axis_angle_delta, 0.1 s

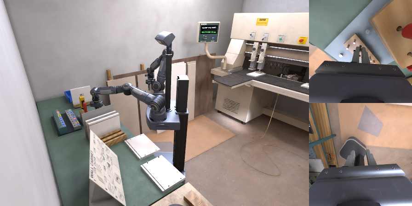R 151 -419 155, 0 0 -100, -71 -71 0, 34. L 651 14 72, 1 0 -100, 99 -15 0, 6. Base. Camera 43 1611 946, 3 -90 -43, -100 -3 -1

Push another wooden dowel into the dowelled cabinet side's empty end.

left position: 0.1 0.0 2.7; gripper: 0.0
base: 0.0 0.0 0.0
